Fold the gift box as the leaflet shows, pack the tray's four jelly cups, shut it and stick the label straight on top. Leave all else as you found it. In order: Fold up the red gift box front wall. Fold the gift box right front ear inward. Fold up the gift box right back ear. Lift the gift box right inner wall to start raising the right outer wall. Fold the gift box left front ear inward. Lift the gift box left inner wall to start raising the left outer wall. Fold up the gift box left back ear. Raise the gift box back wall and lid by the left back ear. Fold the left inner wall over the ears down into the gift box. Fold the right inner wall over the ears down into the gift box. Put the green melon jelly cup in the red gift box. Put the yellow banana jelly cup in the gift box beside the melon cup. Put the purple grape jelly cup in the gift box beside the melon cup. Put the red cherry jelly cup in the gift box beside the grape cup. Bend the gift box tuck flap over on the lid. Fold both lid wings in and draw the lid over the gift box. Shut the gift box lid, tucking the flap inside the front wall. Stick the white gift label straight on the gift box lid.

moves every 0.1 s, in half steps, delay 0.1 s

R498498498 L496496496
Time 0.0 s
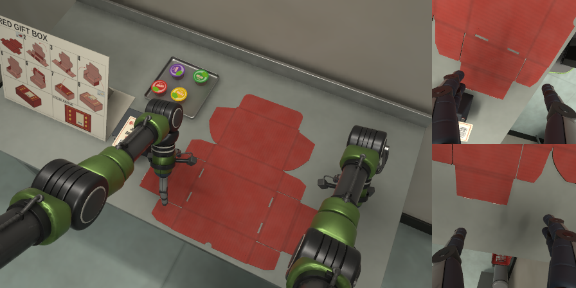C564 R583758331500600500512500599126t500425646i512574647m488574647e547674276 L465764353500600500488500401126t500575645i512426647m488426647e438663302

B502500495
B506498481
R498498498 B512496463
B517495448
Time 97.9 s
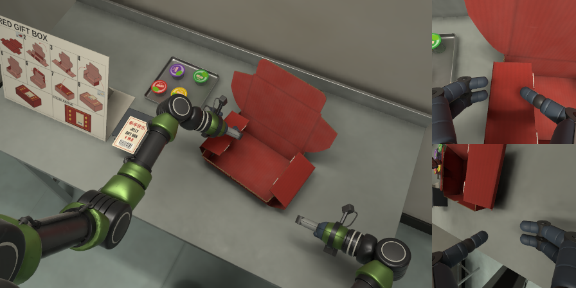C564 R560763319459580544582553479047t500467629i512532631m488532630e537710231 L506765398538579549579500439048t500533629i512468631m488468631e440703303

L492498481 B506508493
L492500479500496500500 B507509493
L492500477t500500501 B508510493
L492500477500496500500 B508510492
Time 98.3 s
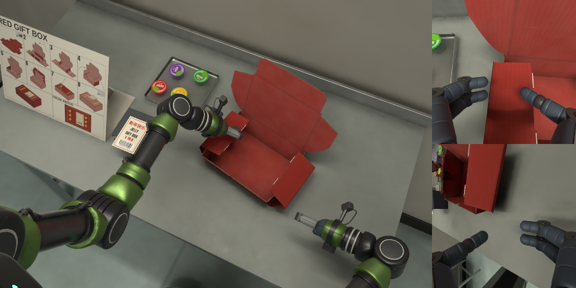C564 R560763321460580545582553478047t500467629i512532631m488532630e535710234 L507765398538579549579500439047t500533629i512468631m488468631e438705304

L492500477500496500500 B508511492
L490500475500496500500 B508512491
L490500473500496500500t500501500 B508512491
L488500473500496500500 B509512491
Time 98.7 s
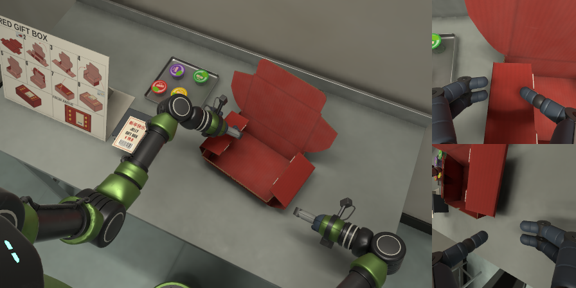C564 R560763324461580546581553475047t500467629i512532631m488532630e532710237 L507765399538579549579500439047t500533630i512468631m488468631e435707305

L489500471502496500500 B510512490
L491500471502496500500 B510513490
L491498471500494500500 B510513490
L489498471500494500500 B510514490
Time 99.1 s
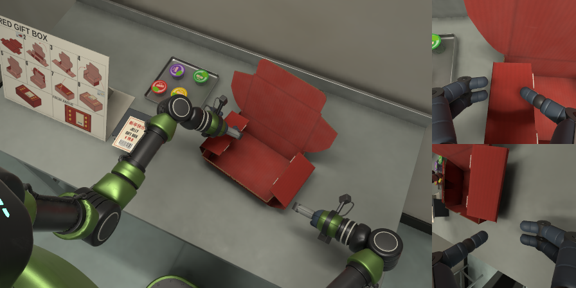C564 R559763327463580547580553473047t500467629i512532631m488532630e529710242 L507765398538579549579500439048t500533629i512468631m488468631e432709306

R498498498 L489498471500494500500 B510514489
L489500471500496500500 B510514489
L489500471500496500500 B510513490
L489500471500496500500 B510513490
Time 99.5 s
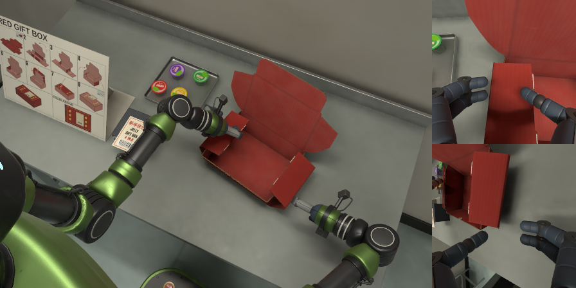C564 R559763331464580549579553470047t500467629i512532631m488532630e526710246 L507765399538579549579500439048t500533629i512468631m488468631e428710308

L489500471500494500500t500500501 B510513490
L491498471 B510513490
L491500471500494500500 B509513490
L490500473 B509513490
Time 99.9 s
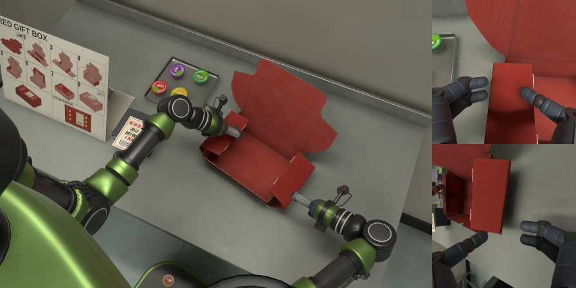C564 R559763334466580550578553468047t500467629i512532631m488532630e523710251 L507765399538579548579500439048t500533630i512468631m488468631e424711311

L488500473502496500500 B509512491
L488500475502496500500t500501500 B509511491
L490500475500496500500 B508511492
L492500475500496500500 B507511492
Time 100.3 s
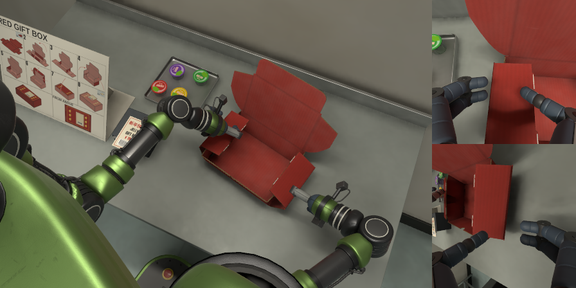C564 R558763337467580551577553466047t500467629i512532631m488532630e521710255 L506765399538579549579500439048t500533630i512468631m488468631e420711313

L492500477500496500500 B507510492
L492498479500496500500 B507509493
L492498481 B507508494
L493500483500498500500 B506508494
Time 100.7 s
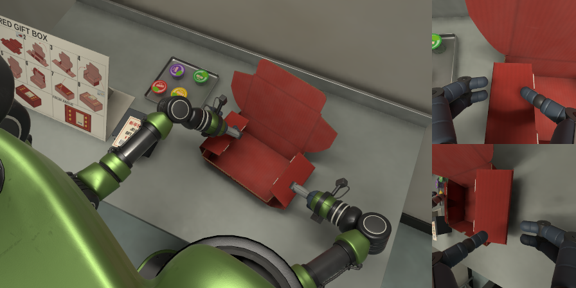C564 R558763340469580551577553464047t500467629i512532631m488532630e519710259 L506765399538579549579500439048t500533630i512468631m488468631e417711316

L493500483500498500500 B505507494
L495500486 B504506495
L495498488500498500500 B504505496
L495498488t500500499 B503505497
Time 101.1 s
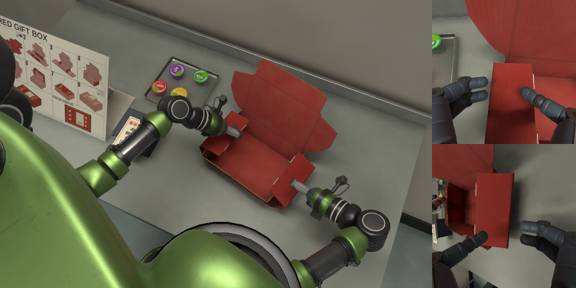C564 R559763342469580552576553463047t500467629i512532631m488532630e517710261 L506765399538579548579500439048t500533630i512468631m488468631e415711318

L497498490502498500500 B502504498
L497500494 B502502498
L498498496 B501501499
Lt500500501
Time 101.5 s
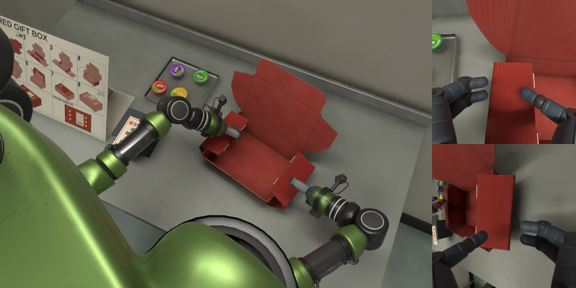C564 R558763343470580552576553462047t500467629i512532631m488532630e517710262 L506765399538579549579500439048t500533629i512468631m488468631e413711318

hold
hold
L498500498
hold
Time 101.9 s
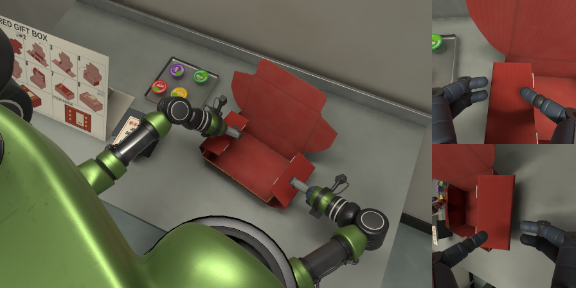C564 R558763343470580552576553462047t500467629i512532631m488532630e516710262 L506765398537579549579500439048t500533630i512468631m488468631e413711318

hold
R500518518507496515500 L498498500
R503538536513492531500 L498500500
R504548547515490535500 L496504500494504495500
R502548544511492531500 L496508500489510491500
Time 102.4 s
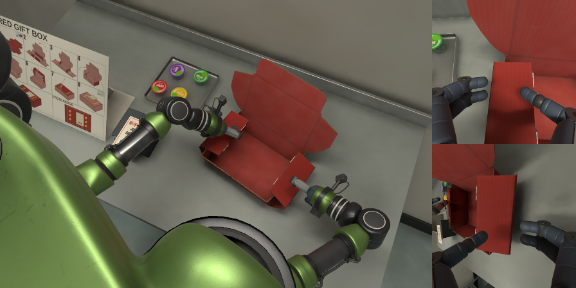C564 R558766346462575554572561466047t500467629i512532631m488532630e522709266 L506765398538579549579500439048t500533630i512468631m488468631e413711318

R496544540510494525500 L492510499485514487500
R485526535507496517500 L488514499483518484500
R475508530503500506500 L484516499480520480500
R470496525497502488500 L488520497478520480500
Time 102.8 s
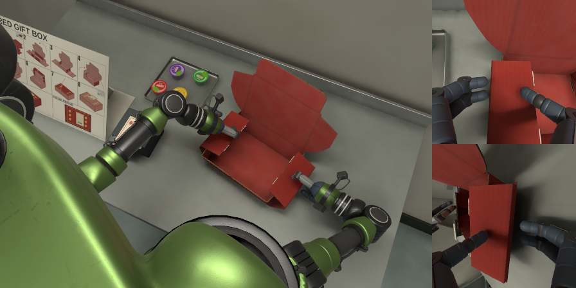C564 R558774354448563557561575474047t500467629i512532631m488532630e539702278 L506766398547579539574490433048t500533630i512468631m488468631e415711320

R472490524492506473500 L494522495476520482500
R476488522493508467500 L501526494473520486500
R480490518497510468500 L502526496475518488500t500499500
R482494516499508470500 L505524494484510495500
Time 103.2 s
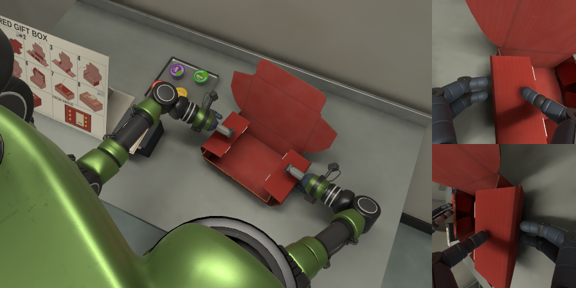C564 R554773358457571556569566470048t500467629i512532631m488532630e529706274 L505769398560577521563471428049t500535630i512468631m488468631e418711326

R485496515499508470500 L509520493498502504500
R484498517499510468500 L511516491505494510500t500495499
R484500517497514464500 L515512493511492513500
R486502517498516460500 L512510495517488514500t500495500
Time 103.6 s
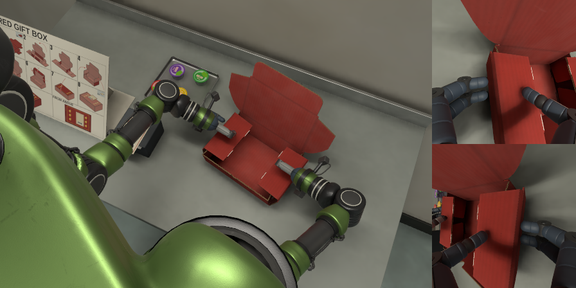C564 R552772361475578557579551465048t500467629i512533631m488532630e519709269 L507772397561578515560466428050t500535629i512468631m488468631e420711329

R488504517498518458500t500501501i500499500 L510510501521486512500
R492506517498520456500t500501501 L510510503525482512500
R497510516500522454500 L510512505527482512500
R501512516500524454500 L510514505529482513500
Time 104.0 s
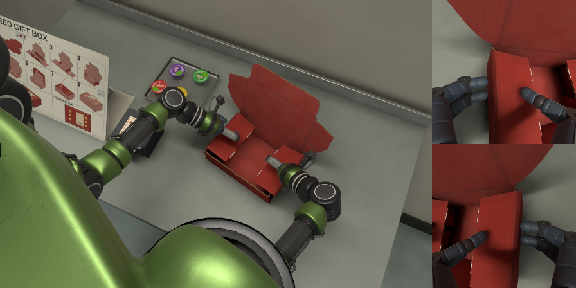C564 R550772365502582557585529456049t500466630i512532631m488532630e510711262 L509772397554579528568478430048t500533629i512468631m488468631e419711325

R503514514502526454500 L510516505527482512500
R505520512502522460500t500503500 L508524505525482510500
R505528509503516470500 L505532509523484508500t500500503
R507536507500512478500 L503538508522486506500
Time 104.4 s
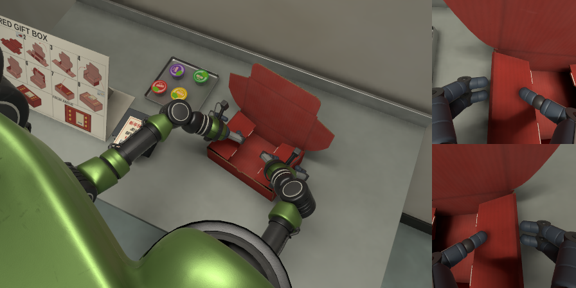C564 R551772367532576556582507444048t500466629i512532631m488532630e504711255 L511772398546576546576492436045t500530627i512468631m488468631e416711322

R510542505500512480500 L505530509520488504500t500501502
R510536503t500500503 L505518507514492503500t500501501
R502536496497506492500 Lt500501501
R505534494t500499505 L502504502504500500500t500501500
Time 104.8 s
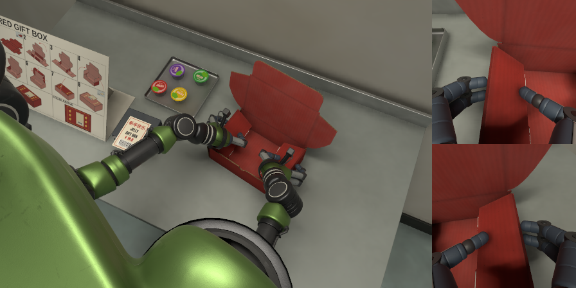C564 R552773369543570557579501439047t500469627i512533631m488534631e503711253 L511777399541571557581501441046t500532630i512468631m488468631e415711321

Rt500498505 L502502502t500501500
Rt500498505m500497499 Lt500501500
Rt500497505
R504536496492500497500t500497505i500499499 Lt500501499
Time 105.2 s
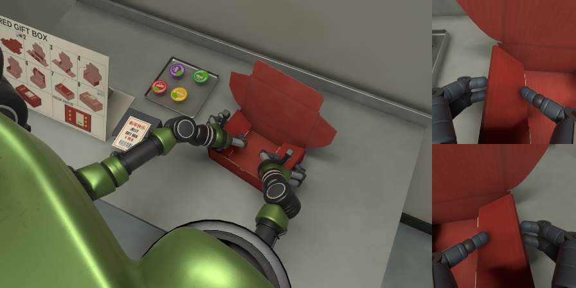C564 R551773369544569557578501438047t500469628i512533631m488534631e503711253 L511777399541570558581502441048t500533630i512468631m488468631e415711320

R506532497493492507500t500497506m500496499
R508526497494484518500t500496506
R510520497496476526500
R508516499499474528500m500497500
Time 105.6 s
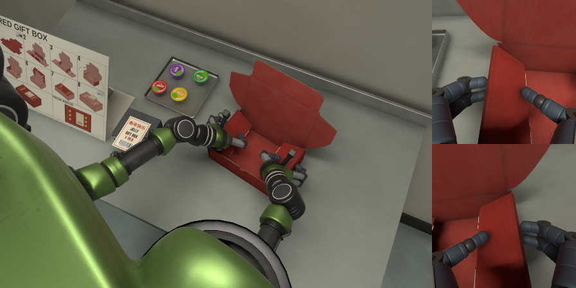C564 R552773368538571559581505442047t500468630i512532630m488532630e503712254 L511777399541570558581502441049t500534630i512468631m488468631e415711320

R508508499501472530500m500499500
R506500497501472530500m500501500 Lt500499500
R506492497503472530500t500501500m500502501
R506486497503474530500t500499501m500500501
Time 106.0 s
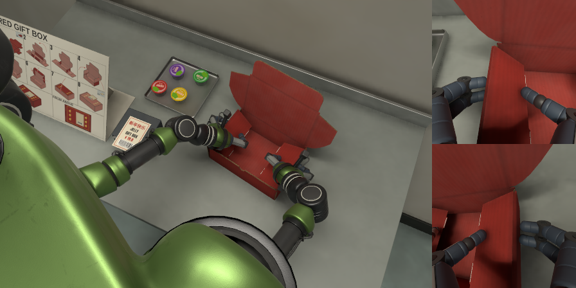C564 R553774369513575565587523456049t500464634i512532630m488530630e509711261 L511777399540570558581502441049t500534629i512468631m488468631e415712320

R504486496504482520500t500504499i500497499m500496499
R502490498501490510500i500497500
hold
Rt500502499 Lt500499500
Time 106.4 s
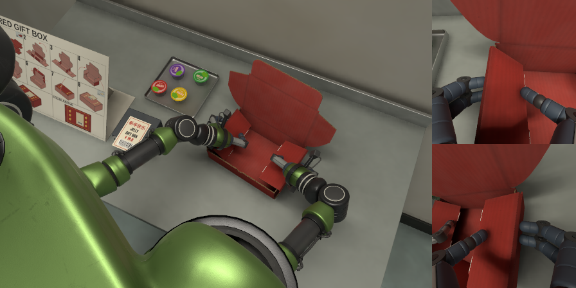C564 R553772368494574567588536468046t500467633i512530630m488529630e515710266 L511777399540570558581502441048t500533630i512467631m488468631e415712320

Rt500502498i500498500m500498500 Li500501499
hold
Rm500498500
Rt500501499m500498500
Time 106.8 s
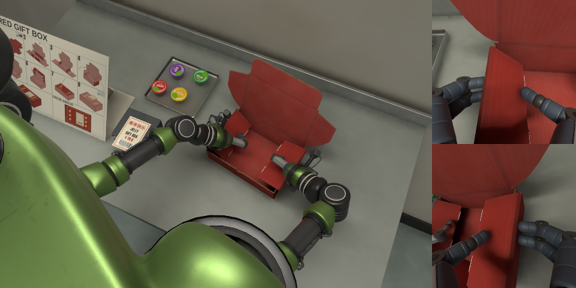C564 R553772368493575566588536468042t500469631i512529630m488528630e515710266 L511777399541570558581502441048t500533630i512467631m488468631e415711320

R500502502501504494500t500502498i500496500m500496500
R499508510498514480500i500497500 Li500502500
R499512516495522467500t500501499
R500512520494526459500
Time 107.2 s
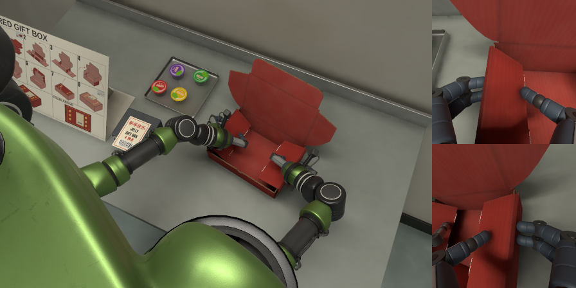C564 R554773369502575566588529464038t500471629i512526630m488525630e514710265 L511777399540570558581502441048t500533630i512467631m488468631e415711320

R502512520494526459500t500499500 Li500502499
R503514514495524465500m500499500 Lt500501500
R503516508497522472500 Li500503499
R503516506498520476500
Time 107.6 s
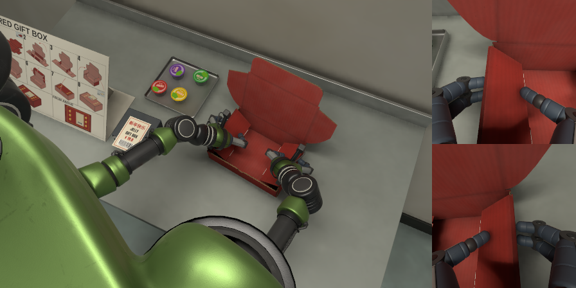C564 R555775372530574560586507449038t500470629i512526630m488525630e508711261 L511777399541570558581502441048t500533630i512467631m488468631e415711320

R501514506500516480500
R500510502501510488500
R500506500
R500504498500502498500
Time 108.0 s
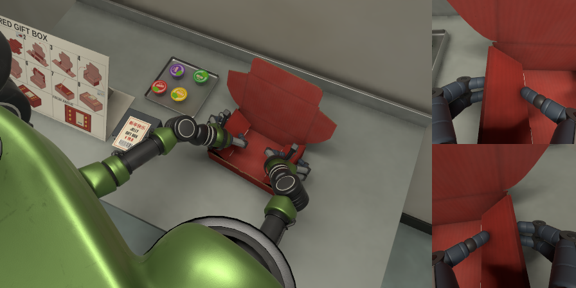C564 R556777373543570557581498442039t500470629i512526630m488526630e507711259 L511777399541570558581502441048t500534630i512468631m488468631e415711320

R500504500
hold
Lt500499500
R502508498500498502500t500505499i500497499m500496499 L502502502500498500500t500495500i500501500m500505500
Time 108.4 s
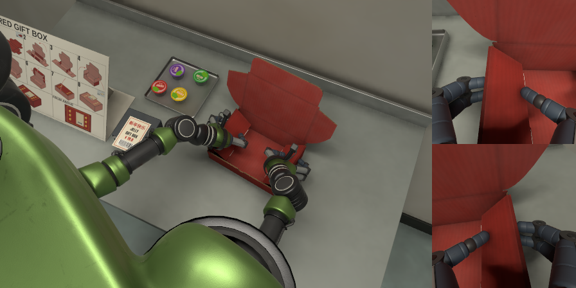C564 R556777373543570557581497441039t500470629i512526630m488526630e506711259 L511777399541570558581502441048t500534630i512468631m488468631e415711320

R510516499500490504500t500511496i500492497m500491497 L505512512498490498500
R516524499502488504500t500511495 L506518521496488496500t500501500m500502500
R516524497502490504500t500511496i500493498m500491498 L504520522t500493497i500506498m500505498
R513524493t500511496i500494499 L498516518t500483491i500514495m500512495
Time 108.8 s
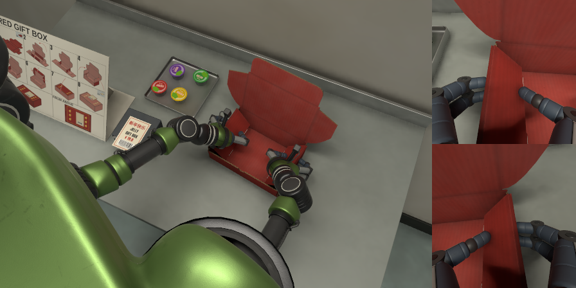C564 R557778374539570559584500445033t500472628i512523628m488522628e508711261 L512779402539570559584500445044t500531629i512468630m488471631e416711322

R513522491t500512496i500494499m500493499 L495512514500498500500
R513522491t500513495 L493508511t500483492i500510497m500510497
R513522491i500495499m500494498 L491506511t500482492i500508498
R513522491t500515494 L489506513
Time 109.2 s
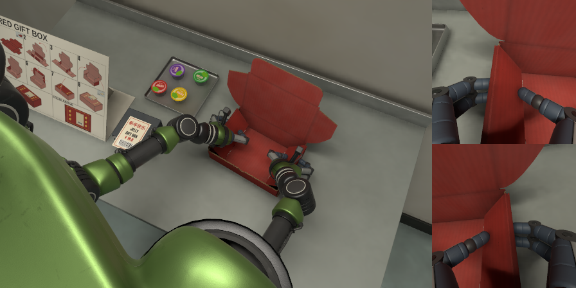C564 R558779373537570561585501447031t500470628i512519628m488519628e509711262 L512780403539570559584499446035t500529628i512477628m488477628e418711323

R513520491t500516494i500496499m500495498 L489508513t500480491i500507498
R513520491t500517494 L489508513i500508497m500508497
Rm500495499 L489506513m500508497
Rt500518493i500497499 L489506513t500478490i500508497m500508497
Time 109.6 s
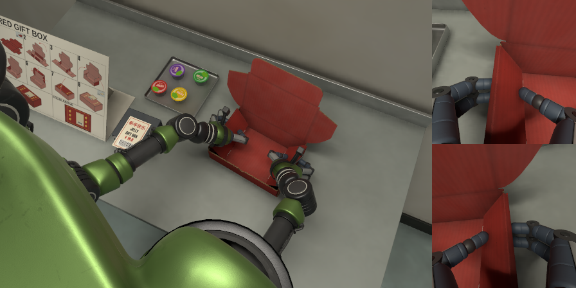C564 R558779373537570561585502447031t500469628i512517627m488517627e509711262 L511780403540571559584498446034t500530628i512479628m488479628e418711323

L489506513m500508497
R511518491t500519493i500497499m500495498 Lt500477489
Rt500520492i500496499 Lt500476488i500508497m500508496
hold
R511518493t500521491i500496498 Lt500475487i500508496m500509496
Rm500494497
Rt500522491i500495498 Lt500474487i500509496
Rt500522490 Lt500474486m500510495
Rt500523490m500493497 Lt500473485
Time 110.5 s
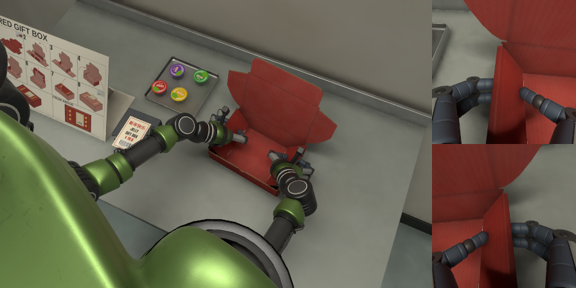C564 R559779373537570561585502447030t500469628i512516627m488516627e509711262 L511780403540571559584498446033t500531628i512480628m488480628e418711323

R509516495500502498500t500514495i500497499m500496499 L493504509502498500500t500483492i500506497m500506497
R502512498506502503500t500502500i500499500m500499500 L499500506503498492500t500497499i500501500m500501500
R496508504511502509500t500499502i500501500m500501500 L504498500499498486500t500501501i500499500m500499500
R493510505515500515500t500498504i500503500m500503500 L508498497494498479500t500502503i500497500m500497500
R491510509516500520500t500496506i500504500m500503500 L512502495488498477500t500503505i500497500m500497500
